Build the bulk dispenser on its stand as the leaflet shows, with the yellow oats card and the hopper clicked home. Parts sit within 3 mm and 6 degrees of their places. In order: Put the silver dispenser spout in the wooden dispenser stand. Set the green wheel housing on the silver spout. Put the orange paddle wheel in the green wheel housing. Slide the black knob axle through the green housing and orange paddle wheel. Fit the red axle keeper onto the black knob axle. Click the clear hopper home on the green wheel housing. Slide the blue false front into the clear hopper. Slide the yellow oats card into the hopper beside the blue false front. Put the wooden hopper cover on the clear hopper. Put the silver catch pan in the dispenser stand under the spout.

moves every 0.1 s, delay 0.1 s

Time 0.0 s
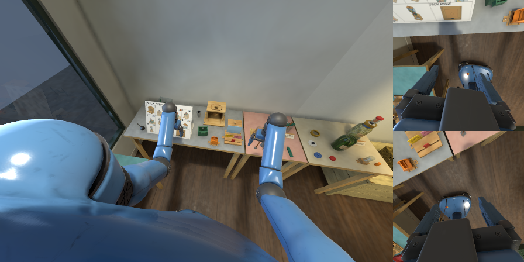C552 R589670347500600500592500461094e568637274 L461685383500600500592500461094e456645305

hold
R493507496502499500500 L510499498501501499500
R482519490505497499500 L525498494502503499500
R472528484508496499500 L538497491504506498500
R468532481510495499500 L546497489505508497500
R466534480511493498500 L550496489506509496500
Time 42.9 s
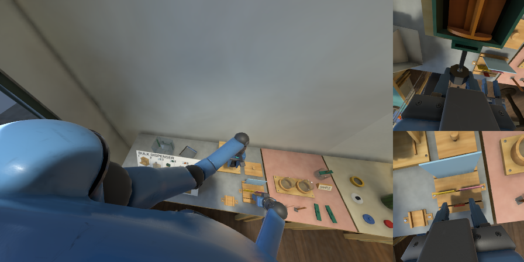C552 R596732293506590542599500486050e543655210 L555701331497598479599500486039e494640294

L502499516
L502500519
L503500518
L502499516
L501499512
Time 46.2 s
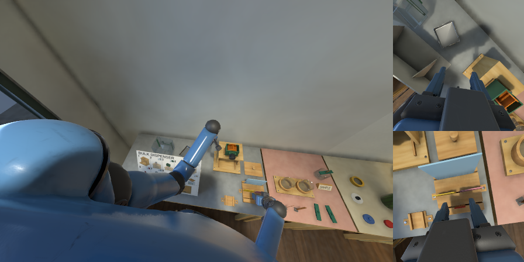C552 R596733294506590542599500485050e544655211 L510687362488598515591505541060e473649290

L451503511507484503500
L451503510506484504500
L451504509506483504500
L451504508506483504500
L451504507505483504500
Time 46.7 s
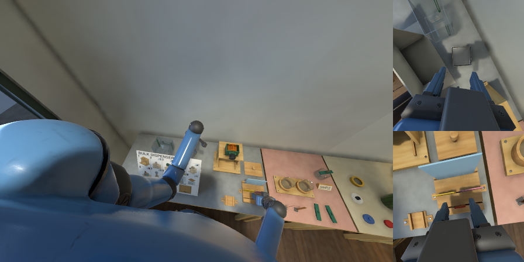C552 R596733294506590542599500485050e544655211 L482689367477595521573503568060e464652285

L451505507505483504500
L451506507505484505500
L450507508504484505500
L450508509504484505500
L451510510504484506500
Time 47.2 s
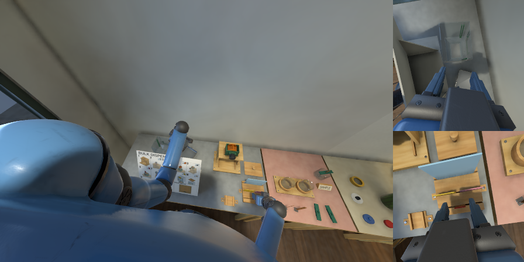C552 R596733294506590542599500485050e544655211 L455693372463591519548501588060e459653284

L453512511503485506500
L459512511502488504500
L469510510501491503500
L484505506501495502500
L495502501
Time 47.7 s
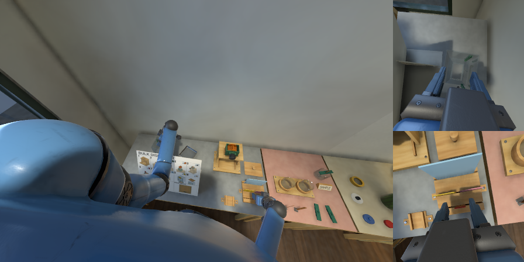C552 R596733294506590542599500485050e544655210 L433699377452587513526500597060e455652289

hold
L501499500
hold
hold
R500509500 L500500500
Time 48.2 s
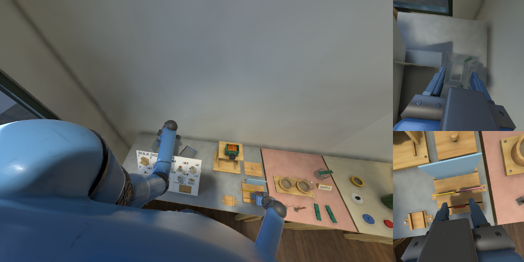C552 R596733294506590542599500485050e544655211 L433699377452587513526500597060e455652290

R500518499
R500519499
R500514499
R500507499
hold
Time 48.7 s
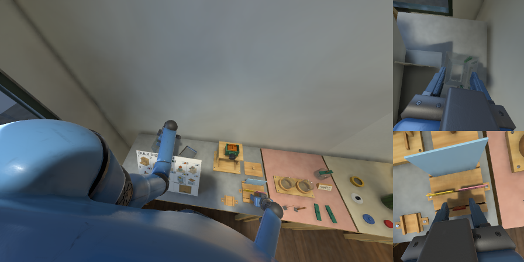C552 R596741293506590542599500486050e545655212 L433699377452587513526500597060e455652290

R500500500
R500500500500500500478
hold
hold
hold
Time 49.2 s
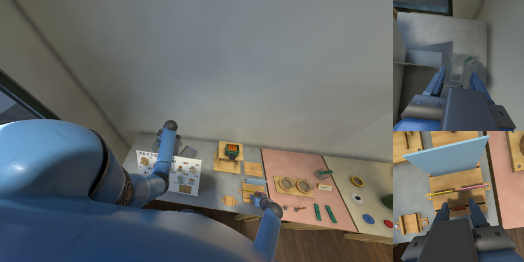C552 R596741293506590542599500486041e546655213 L433699377452587513526500597060e455652290

hold
hold
hold
R500499500500500500495
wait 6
R500488500
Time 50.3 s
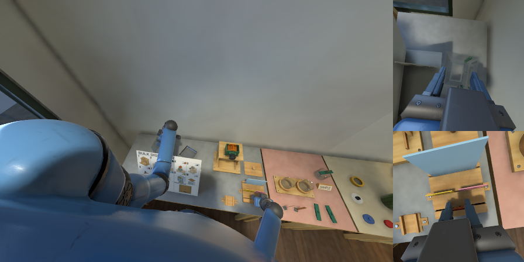C552 R596741293506590542599500485031e546655213 L433699377452587513526500597060e455652290

R499475502
R492465509
R486460518499499500500
R482460525
R479461530499500501500
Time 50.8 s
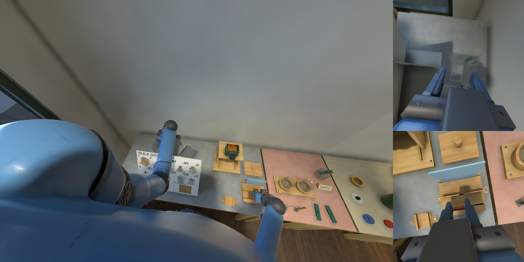C552 R593726298506591541599500486031e545655210 L433699377452587513526500597060e455652290

R477462532
R477463532
R476463531
R476462531
R477462531
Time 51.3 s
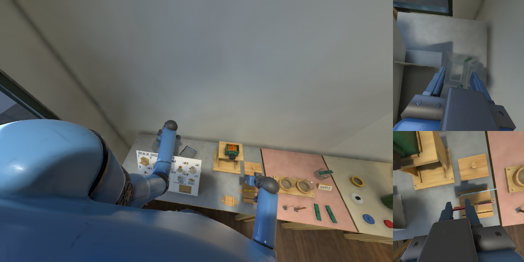C552 R581705314506591540599500486031e550656215 L433699377452587513526500597060e455652290

R477462532
R477463533
R477464534
R477469537
R477476540
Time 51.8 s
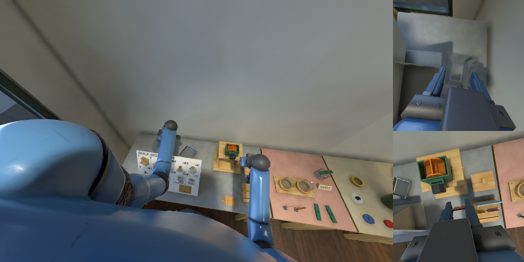C552 R568685332506591541599500486031e554655233 L433699377452587513526500597060e455652290

R479488541501500500500
R483499537
R489507524
R495511511
R499507503
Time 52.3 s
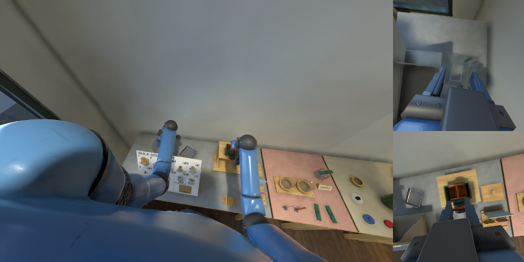C552 R558680352506591541599500486031e553650251 L433699377452587513526500597060e455652289

R501502499501500500500
hold
hold
hold
R500504500
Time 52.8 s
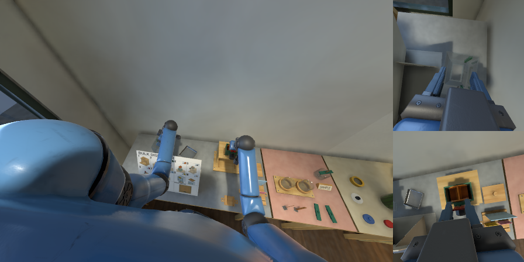C552 R558682353506591542599500486031e553651252 L433699377452587513526500597060e455652290

R501507500
R502508499
R502508499
R501508499
R500507499
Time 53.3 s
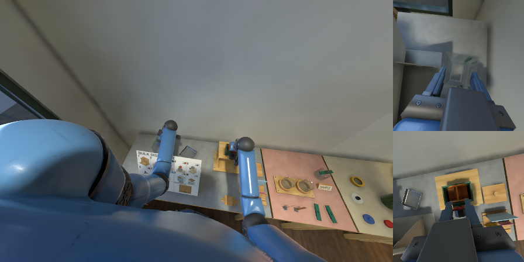C552 R558685353506591542599500486031e553651250 L433699377452587513526500597060e455652290

R499504500
hold
hold
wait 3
R500499499
hold
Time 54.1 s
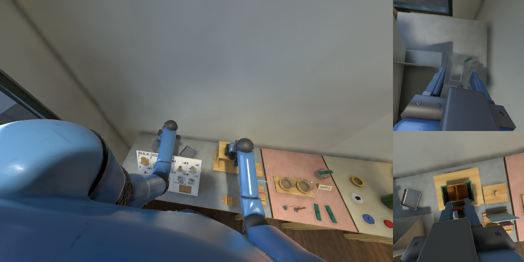C552 R558687353506591542599500486031e553651250 L433699377452587513526500597060e455652290

hold
hold
R500505500
R500510500
R500512499
R500511499
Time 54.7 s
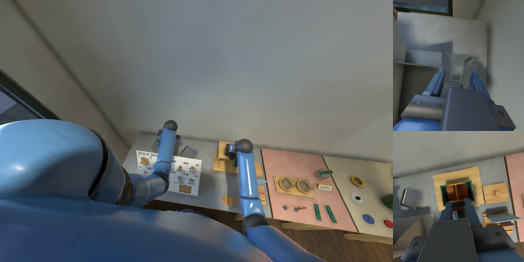C552 R558689353506591542599500486031e553651249 L433699377452587513526500597060e455652290

R500506500
R500501500
hold
hold
R500500500500500500511
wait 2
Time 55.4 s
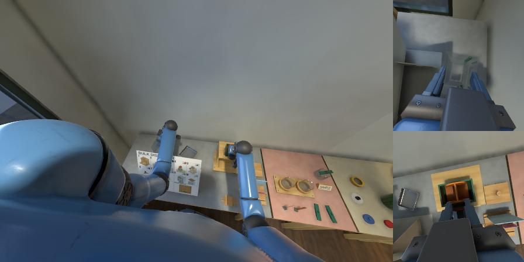C552 R558692352506591542599500486031e553651249 L433699377452587513526500597060e455652290

hold
hold
hold
hold
hold
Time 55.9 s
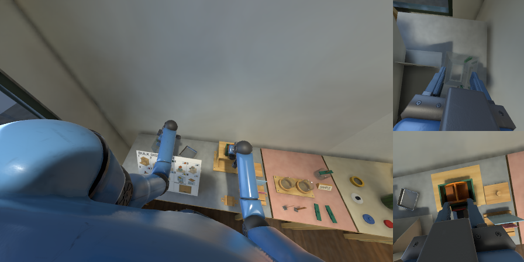C552 R558692352506591542599500486042e553651249 L433699377452587513526500597060e455652290

R500487500500500500527 L500502504
R502477497 L501505508
R508482483 L501503506500501500500
R514496467499501500500
R518507459 L500499499
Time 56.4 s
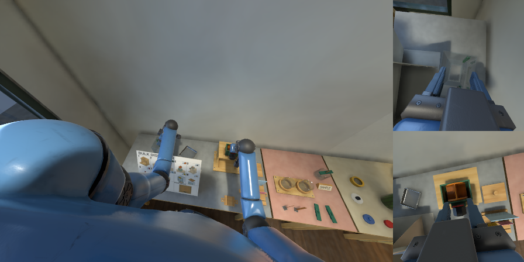C552 R560686349506591542599500486045e553652247 L433700379452587513526500596060e455651291

R519515458
R519521460
R519524462
R519526464
R519528465
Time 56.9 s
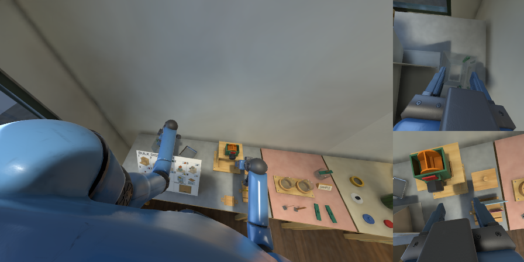C552 R570695328506591541599500485069e553656226 L433700379452587513527500596060e455651292

R519530467
R519532468
R518534469500499499500
R517535470
R515535472
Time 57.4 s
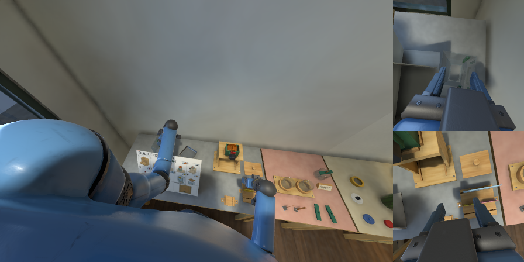C552 R580712309506591541599500486069e548655210 L433700379452587513527500596060e455651292

R514534474500499500500
R510528478
R507521482
R503512490
R501503497
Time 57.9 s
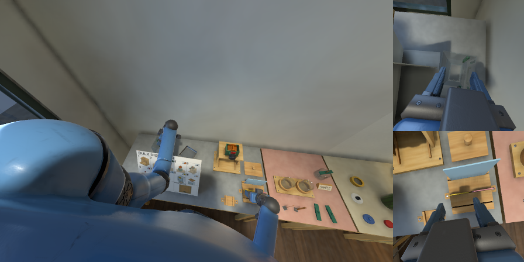C552 R587728296505591542599500487069e543654206 L433700379452587513527500596060e455651292

hold
hold
L499509500
L498518499500499500500
L499522499
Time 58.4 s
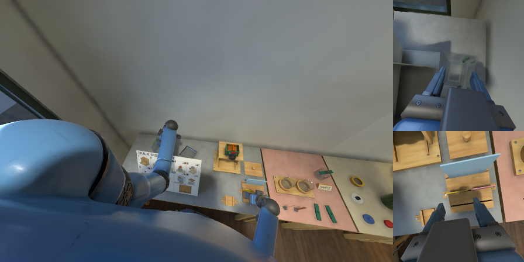C552 R587729295506591542599500487069e543654206 L433702379452587513527500596060e455651292

L500521500
L500517500
L500512500
L500506500
L500501500500500500525
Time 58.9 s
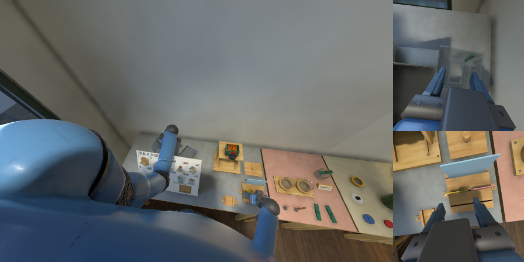C552 R587729295506591542599500487069e543654205 L432712379452587513526500597060e455651292

hold
hold
L500500500
hold
hold
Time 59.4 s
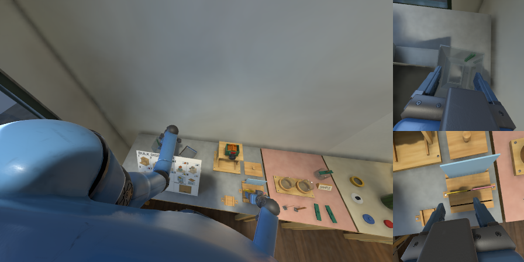C552 R587729295506591542599500487069e543654206 L432712379452587513526500597080e455651293

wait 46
L501491500500503500500
L502481501500507500500
L505477503501513500500
L509479503501517500500
L513480503501518500500
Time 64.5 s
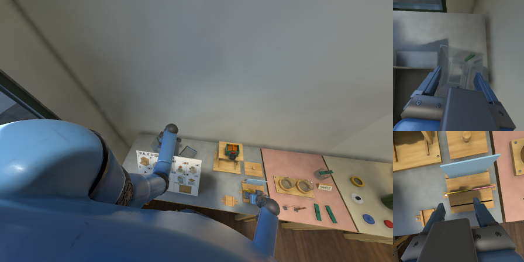C552 R587729295506591541599500487069e543654205 L434706379454587518537500593080e455652289

L515480504501518500500
L517480504501518500500
L519481504501518500500
L521482503501518500500
L523482503501518501500
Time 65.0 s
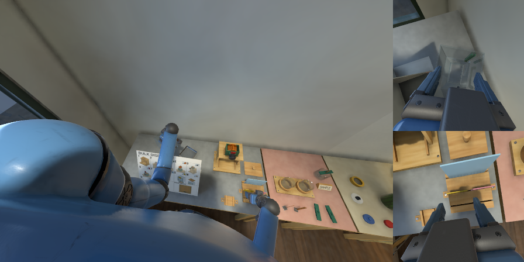C552 R587729295506591541599500487069e543654205 L442696382463586534566498575080e455654282

L524481503501518501500
L524481502500518500500
L524482501500518500500
L525482501501518500500
L526482501501518500500
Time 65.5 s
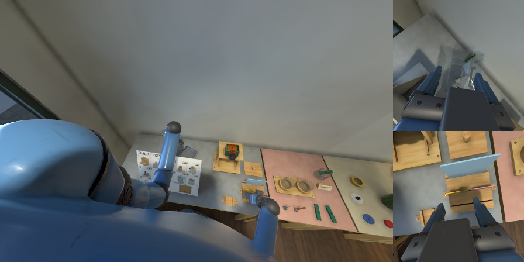C552 R587729295506591541599500487069e543654206 L455686383477586546588498547080e456654280

L526482500500518501500
L526482500500518501500
L527482499501518500500
L527483498501518500500
L527483498500518500500
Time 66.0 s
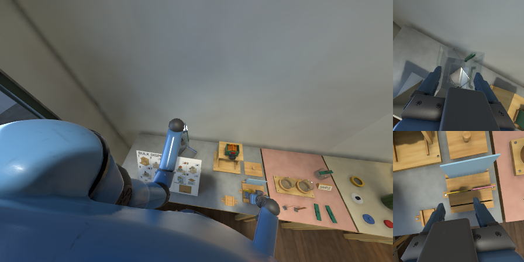C552 R587729295506591541599500487069e543654205 L470676383494585552599499514080e457654280

L528483498500518500500
L528483497500518501500
L528483496501518501500
L528484496501518500500
L528484496500518500500
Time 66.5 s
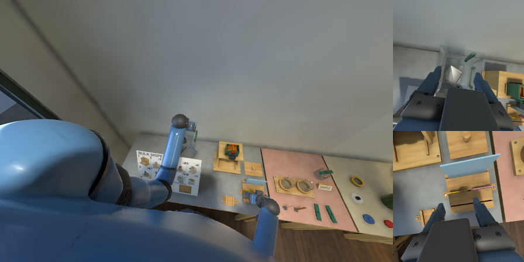C552 R587729295506591541599500487069e543654205 L486667382511585551598500479080e459653283

L526485495500517500500
L515490496500510500500
L504496499500503500500
hold
hold
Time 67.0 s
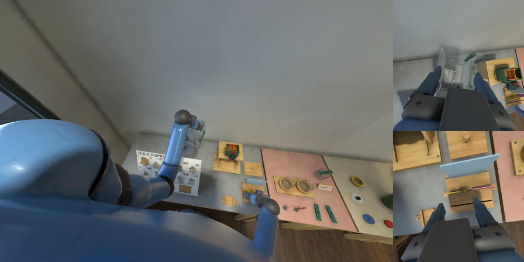C552 R587729295506591541599500487069e543654205 L496662380522585547590500456080e461652287

L512493497500508500500
L524487494500516500500
L529485493501518501500
L529485492501518501500
L529486491500518500500
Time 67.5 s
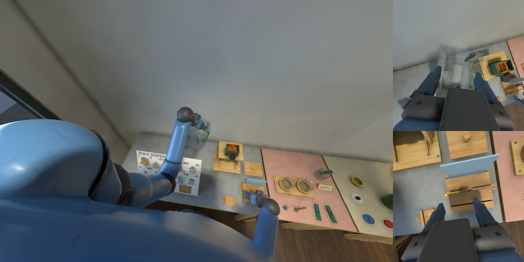C552 R587729295506591541599500487069e543654205 L504658378530585542580501440080e463651290

L529486491500518500500
L528487491500518500500
L529487491500518500500
L529488490500518500500
L530489489500518501500
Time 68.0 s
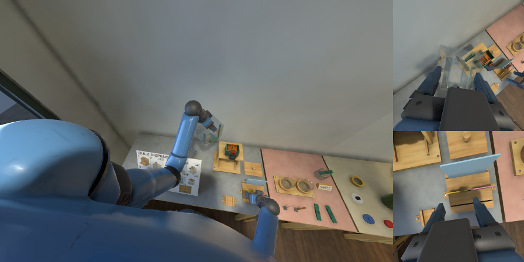C552 R587729295506591541599500487069e543654205 L521651373542586529555501416080e469647297

L530491489500518501500
L532491488500519500500
L532492488500518500500
L533494488500518500500
L535496487499518500500
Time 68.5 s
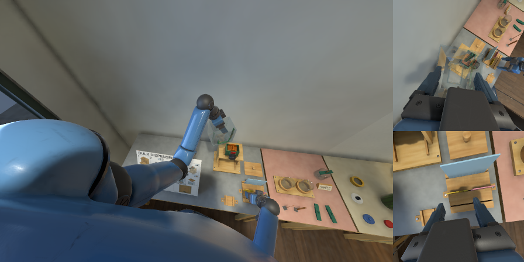C552 R587729295506591541599500487069e543654205 L538646367549586513522502403080e477642304

L536498487499518500500
L537501488500516500500
L535504489500514500500
L523507492500510500500
L510509496500505500500
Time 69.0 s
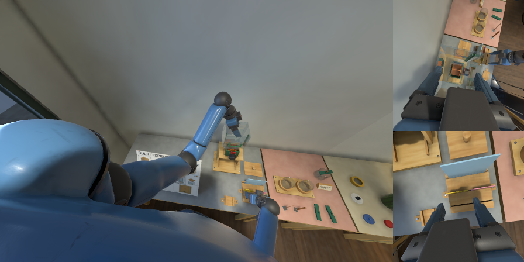C552 R587729295506591541599500487069e543654205 L558647360550587495490500401080e487636308

L502506499
hold
L499499500
hold
hold
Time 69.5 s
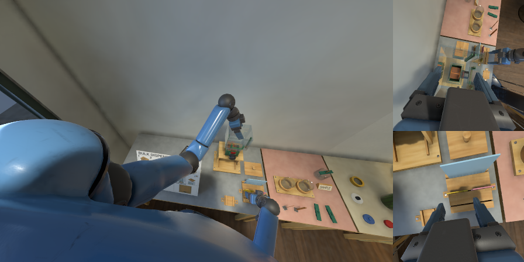C552 R587729295506591541599500487069e543654205 L561650360549587493485500401080e489636308

L498501503497500499500
L495503507495499497500
R500500500 L494503509495499497500
L494504508495500498500
L496504505497500498500
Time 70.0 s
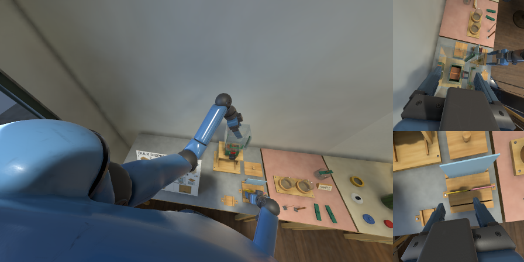C552 R587729295506591541599500487069e543654206 L559651362552585488486495401080e487635310

L499504501
L501502498
L502499496
L501499496
L501499497
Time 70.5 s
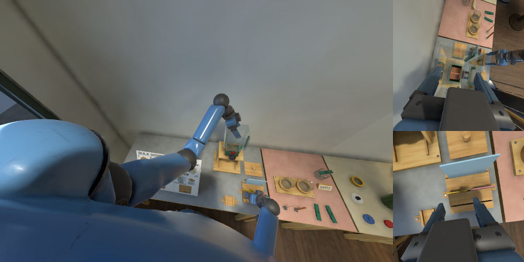C552 R587729295506591541599500487069e543654206 L559653363553583486486493401080e486635310

L501501498
L501503498500500501500
L503504493504500502500
L505506489507500504500
L503507493505500503500
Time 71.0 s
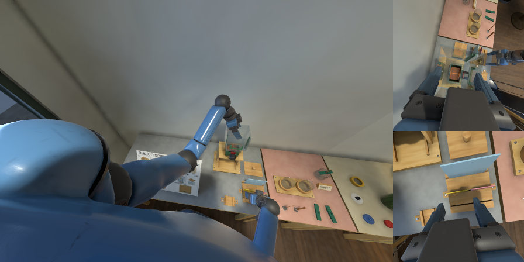C552 R587729295506591542599500487069e543654206 L560653361552585489486496401080e487636309

L501508498
hold
hold
L500508502
hold
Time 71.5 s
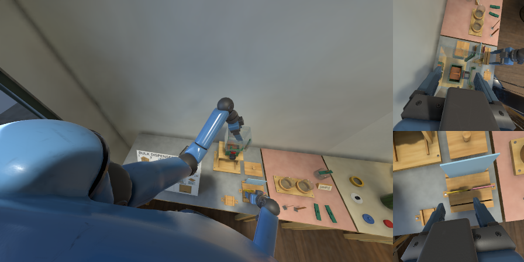C552 R587729295506591542599500487069e543654206 L561654360550586494486501401080e487637307

hold
hold
L500505500
L500509500
L500513500500500500500
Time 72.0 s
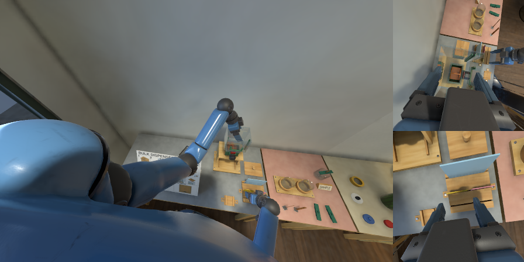C552 R587729295506591542599500487069e543654206 L561655360550586493486500401080e487637306

L500517500
L501519501
L501521502
L500521501
hold
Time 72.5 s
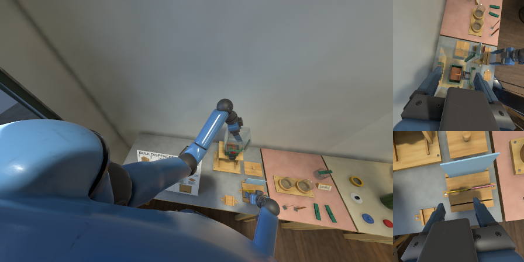C552 R588729296506591542599500487069e544654207 L561656361551586493486501401080e487638308

hold
L500514500
L500507500
L500502500
L500497500
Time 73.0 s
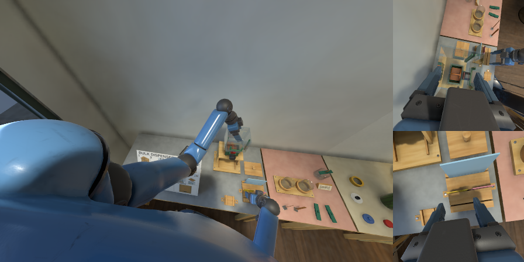C552 R587729296506591542599500487069e543654206 L561655360551586493486501401080e486638306

L499496500
L499495499
hold
hold
hold
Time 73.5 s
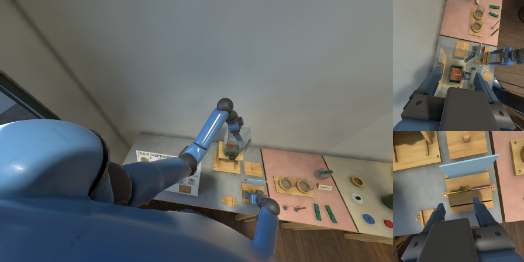C552 R587729295506591541599500487069e543654205 L561655359551586493486500401080e486637306

hold
L499501500
L499503500500500501490
L498502500500500501490
L498500500500499501490
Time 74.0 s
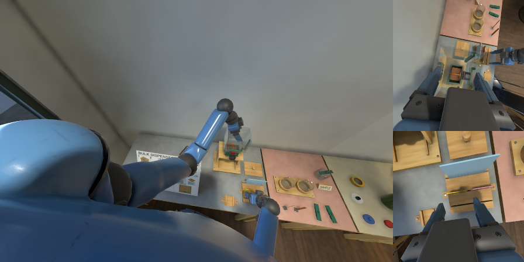C552 R587729295506591541599500487069e543654205 L561655359551586493486501401080e486638306

L499500499500499501490
L500500499500500501496
hold
hold
hold
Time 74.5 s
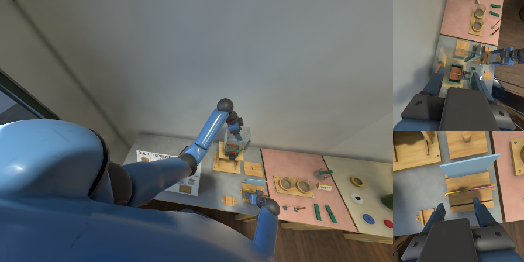C552 R587729295506591542599500487069e543654206 L561655359550586494487500401066e487638306

hold
R512494495499500501500 L500486500
R525487491498500501500 L501472498500500500460
R535482489498500501500 L509469491501500498460
R540480486498500502500 L519474482502501496460
R541478485 L529485471502501495500
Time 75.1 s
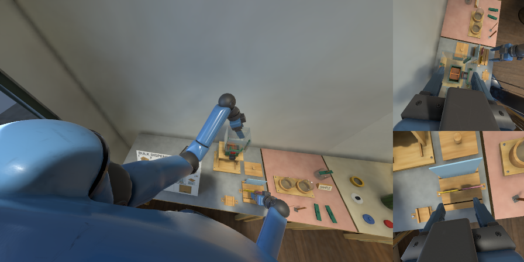C552 R597725292504592540599501487069e543655209 L562646358551586494487501401066e489636307

R541478484 L534496464501500496469
R539479482501500499500 L535506461500500496500
R536480482502500498500 L534513461500500496500
R529483485502500498500 L532520463500500496500
R520487490501500498500 L528527466500500496500
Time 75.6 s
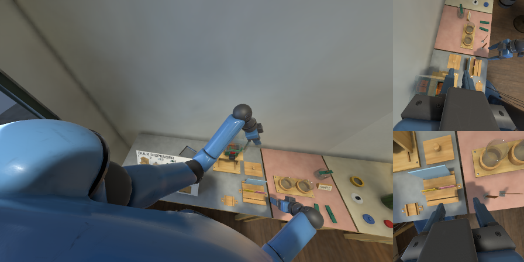C552 R618713283504591541599502487069e547656218 L580645339557582496486504401022e494638297

R510493495 L524534469499501495500
L520539472499501495500
R500500500 L515544477499500496500
L511547482499500496500
L508550487499500496500
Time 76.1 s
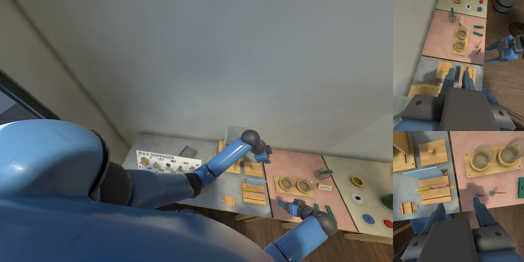C552 R624709280505591542599500487069e550656219 L593665323563577494486504401022e491644286

L505551490498500496500
L503552493498500496500
L502552496498500497500
L501553497498500498500
L501551498499500498500
